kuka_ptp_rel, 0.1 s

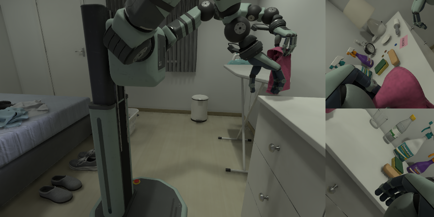R joints 136 26 56 124 61 11 4, 478 -115 941, 2 0 -100, 100 -1 2, 46, tips 13 10 105, 18 69 105, 3 68 105, -11 69 102. L joints 131 27 35 68 3 -52 -68, 619 145 1042, 6 -14 -99, -42 89 -15, 8, tips 12 -17 104, 17 -37 104, 3 -37 105, -11 -38 103. Torso joints 652. Base. Camera 273 -724 1066, -18 93 -32, 98 19 0

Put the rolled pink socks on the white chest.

R: PTP_REL {A1 -1.67, A2 -2.19, A3 -0.63, A4 0.26, A5 -0.10, A6 3.83, A7 2.48}
R: GRIP(45.9)
L: PTP_REL {A1 -1.86, A2 -2.09, A3 0.62, A4 -2.02, A5 0.90, A6 1.65, A7 2.11}
L: GRIP(0.0)
